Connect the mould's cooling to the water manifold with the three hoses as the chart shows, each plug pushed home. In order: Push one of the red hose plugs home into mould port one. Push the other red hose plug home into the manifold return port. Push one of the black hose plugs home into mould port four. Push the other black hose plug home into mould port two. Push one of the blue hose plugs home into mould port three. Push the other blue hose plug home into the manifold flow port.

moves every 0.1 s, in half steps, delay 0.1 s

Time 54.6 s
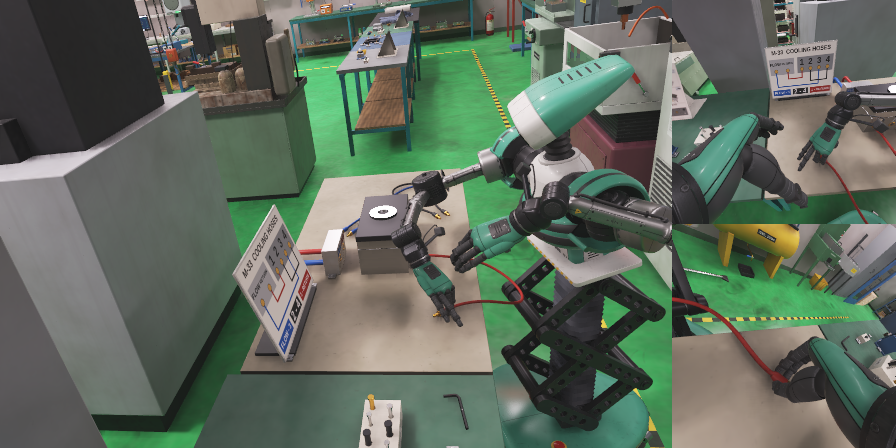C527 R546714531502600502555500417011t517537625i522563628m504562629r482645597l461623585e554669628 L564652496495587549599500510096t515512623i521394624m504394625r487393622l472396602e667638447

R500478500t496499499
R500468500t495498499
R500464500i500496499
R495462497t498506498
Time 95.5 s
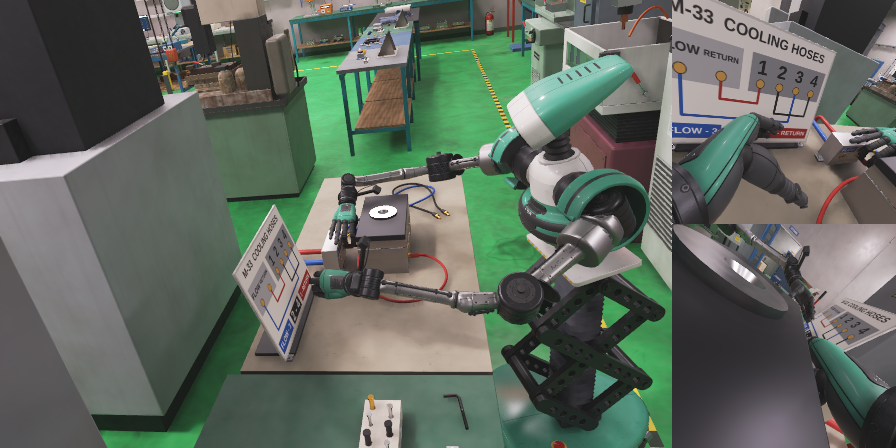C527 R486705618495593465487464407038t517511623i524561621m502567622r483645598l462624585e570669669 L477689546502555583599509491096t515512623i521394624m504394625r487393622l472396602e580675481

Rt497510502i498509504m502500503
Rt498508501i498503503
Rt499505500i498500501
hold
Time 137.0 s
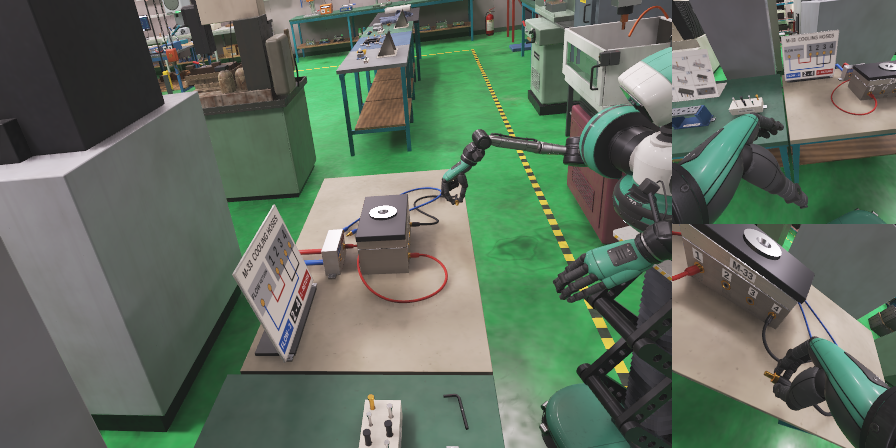C527 R579693652507599489404509525010t515534624i524558626m506559625r490541557l478541551e680663656 L609653463496587550600500508096t515512623i521394624m504394625r487393622l472396602e715616413

R483472458497538492500e465458518
R485472458497538494500e460450517
R485474458497538494500
R483478460497538494500
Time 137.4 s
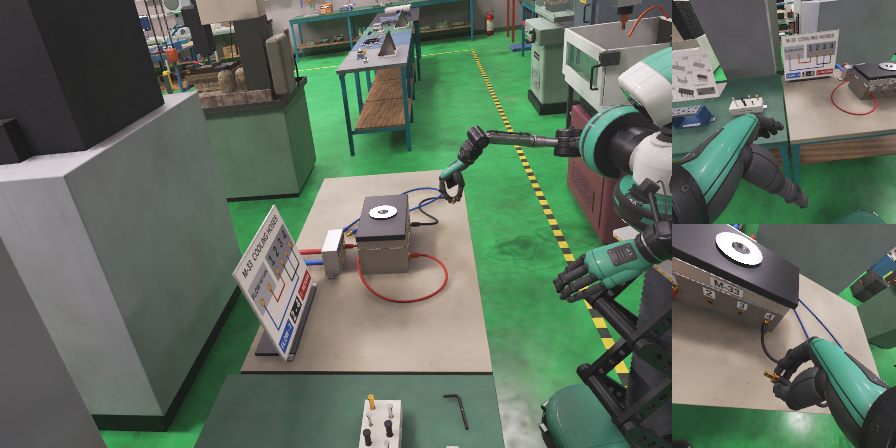C527 R575687643508599486415514550010t515534624i524558626m506559625r490542556l478541551e672653660 L609653463496587550600500508096t515512623i521394624m504394625r487393622l472396602e716615413

R483488460497538494500
R483500458495538495500
R483510460495538495500
R485518462493540497500
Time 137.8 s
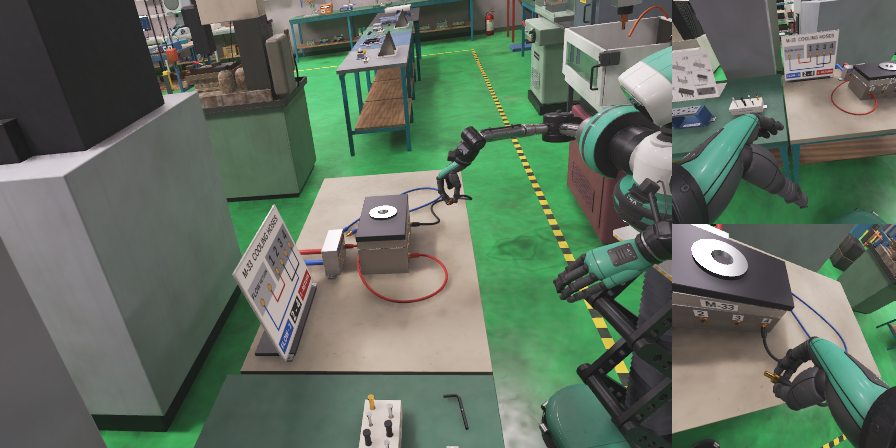C527 R571686634507598481432519571010t515534624i524558626m506559625r490542556l478541551e661634661 L609653463496587550600500508096t515512623i521394624m504394625r487393622l472396602e716615413

R485524462494540499500e445394477
R485528460494538499500
R483530458491538497500
R483530460491538497500
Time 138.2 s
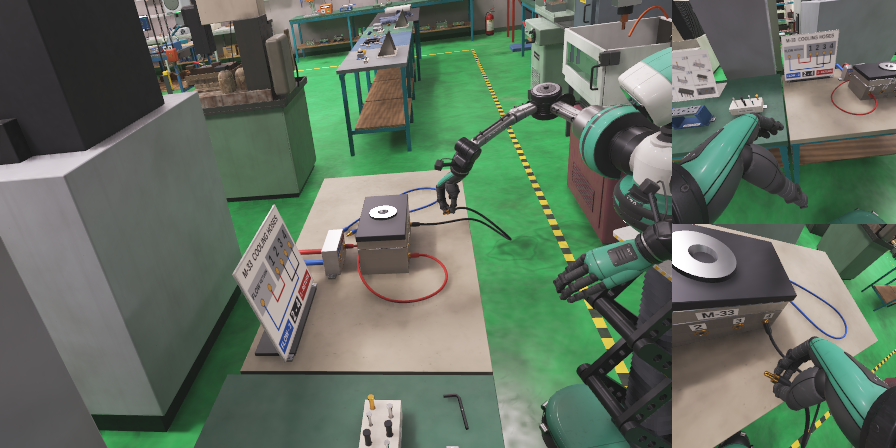C527 R568691626503597475455523586010t515534624i524558626m506559625r490542556l478541551e649615655 L609653463496587550600500508096t515512623i521394624m504394625r487393622l472396602e715616413

R485530460494538499500
R487528460494538499500
R485528458494536499500
R485528460493536497500
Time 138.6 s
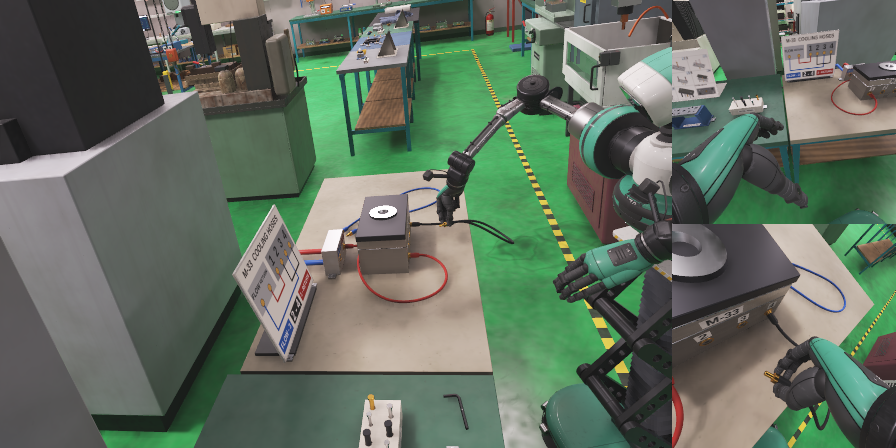C527 R565698617497596471482528594010t515534624i524558626m506559625r490542556l478541551e636609646 L609653463496587550600500508096t515512623i521394624m504394625r487393622l472396602e716616413

R488528464493536497500
R488524468494532499500
R491520471494526499500
R494516477496520499500
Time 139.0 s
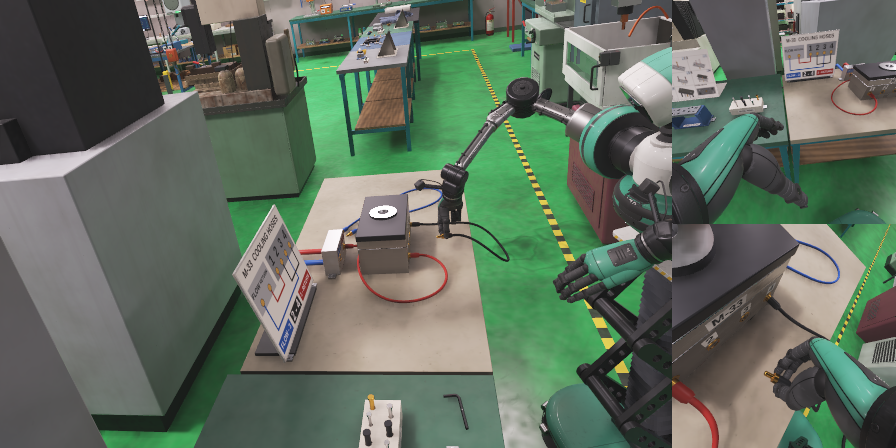C527 R562703610491594468506532594010t515534624i524558626m506559625r490542556l478541551e628610639 L609653463496587550600500508096t515512623i521394624m504394625r487393622l472396602e716616413

R495510485498514498500t503524491i497485494r500501499
R497504492498506500500
R500500498498502500500
hold
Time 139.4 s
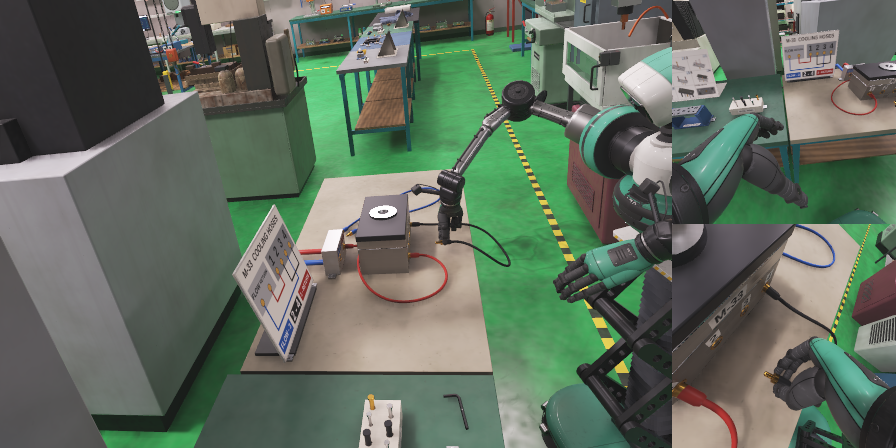C527 R560705607488594467514534593010t514533624i525557626m506559625r490543556l478541551e626610637 L609653463496586550600500508096t515512623i521394624m504394625r487393622l472396602e716616413

hold
hold
hold
hold
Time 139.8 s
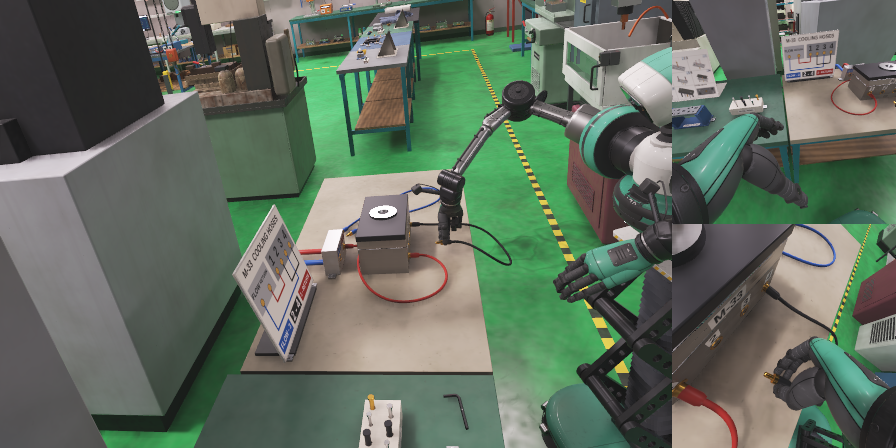C527 R561705607488594467514534593010t514533624i525557625m506559625r490543556l478541551e626610637 L609653463496586550600500508096t515512623i521394624m504394625r487393622l472396602e716616413

hold
hold
Rt505525490
hold
R494500501500502500500
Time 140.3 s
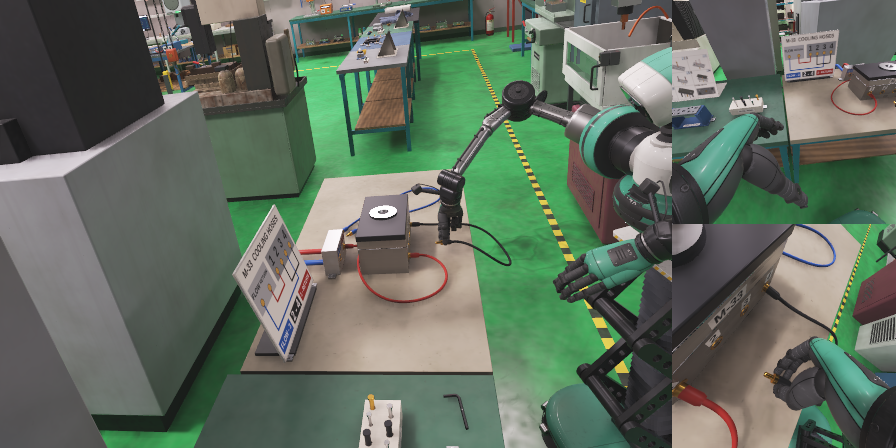C527 R561705607488594467514534593010t515533624i525557625m506559625r490543556l478541551e626610637 L609653463496586550600500508096t515512623i521394624m504394625r487393622l472396602e715616413

R468500505499506496500
R441500510499510492500
R429502510499512492500
R428502508499510494500
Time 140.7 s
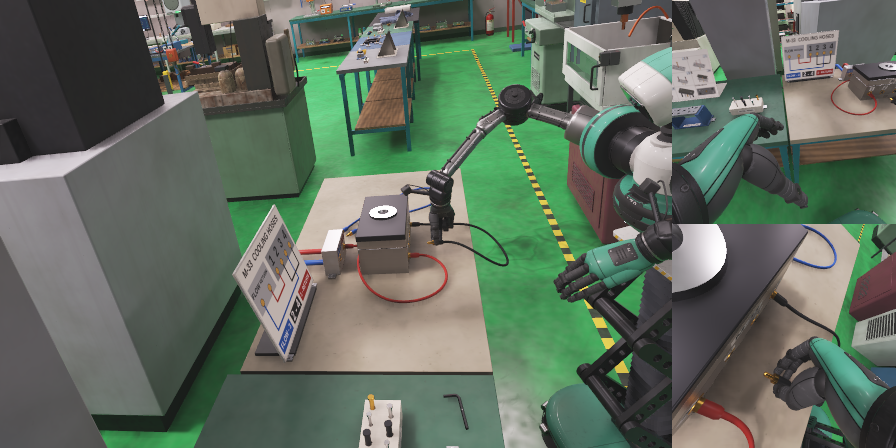C527 R550705609490594467521534592010t515533624i525557625m506559625r490543556l478541551e619613631 L609653463496587550600500508096t515512623i521394624m504394625r487393622l472396602e716616413

R442500506
R460498505
R480498503
hold
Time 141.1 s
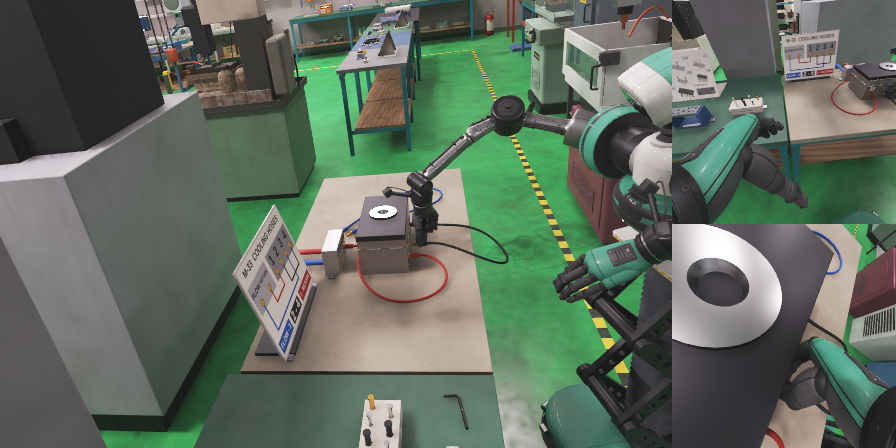C527 R541706610491594467524534591010t515533624i525557625m506559625r490543556l478541551e614617624 L609653463496587550600500508096t515512623i521394624m504394625r487393622l472396602e715616413

hold
hold
hold
R498500500
R494500501
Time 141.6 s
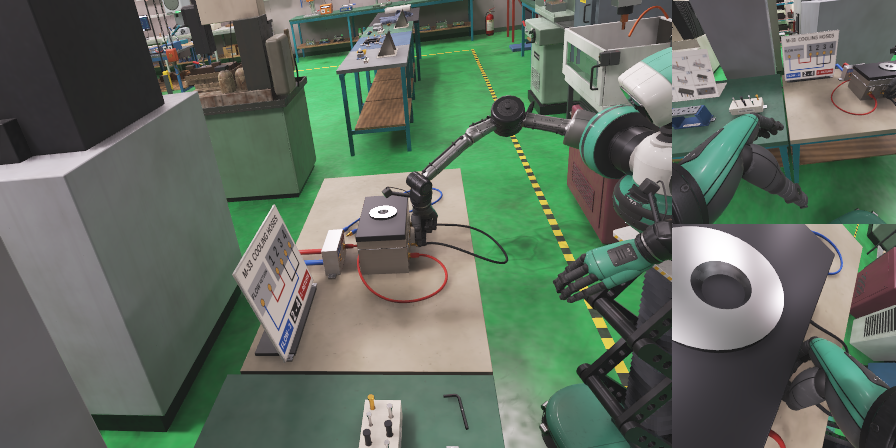C527 R541706610491594467523534591010t515533624i525557625m506559625r490543556l478541551e614617624 L609653463496586550600500508096t515512623i521394624m504394625r487393622l472396602e716616413

R490500502
R488500502
R488500502
R490498502
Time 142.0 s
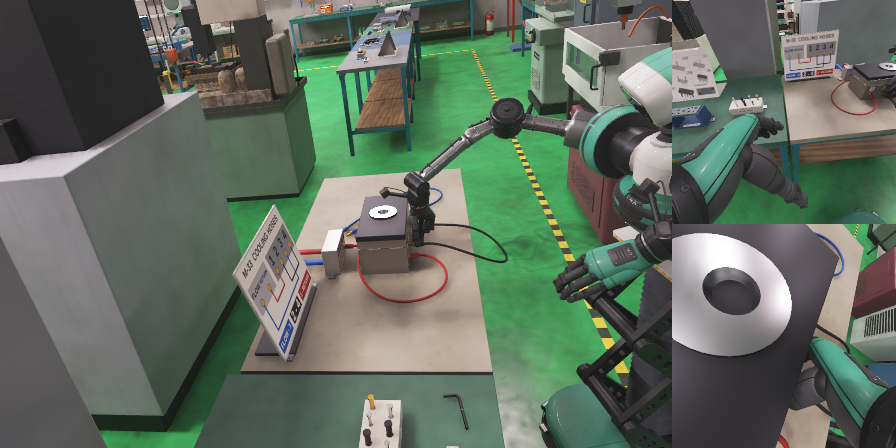C527 R539706611491594467524534591010t514533624i525557625m506559625r490543556l478541551e613618623 L609653463496586550600500508096t515512623i521394624m504394625r487393622l472396602e715616413

R494500499
R496500499t506525490
hold
hold
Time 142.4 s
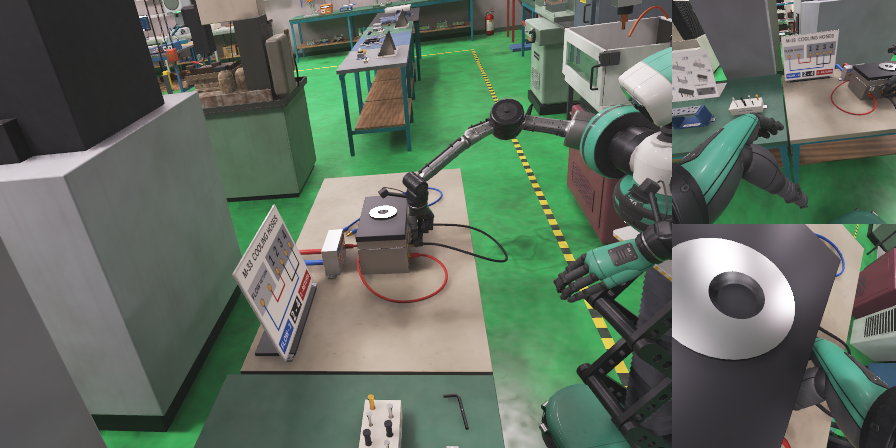C527 R538706611491594468523534591010t514533624i525557625m506559625r490543556l478541551e613618622 L609653463496586550600500508096t515512623i521394624m504394625r487393622l472396602e715616413

R492500499
R486500500
R482500501e488502480
R482500501e490494475
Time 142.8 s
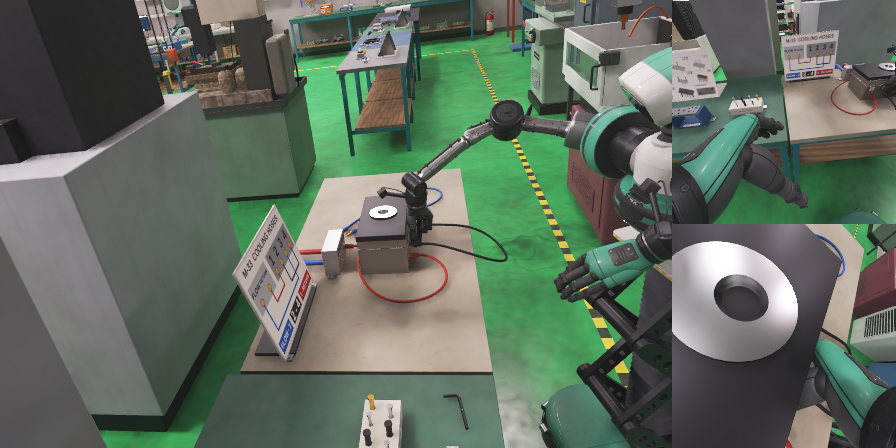C527 R537706611491594468524534591010t514533624i525557625m506559625r490543556l478541551e612619621 L609653463496586550600500508096t515512623i521394624m504394625r487393622l472396602e716616413

R484498501
Rt508525490i496485494
hold
Rt504525490i497487495
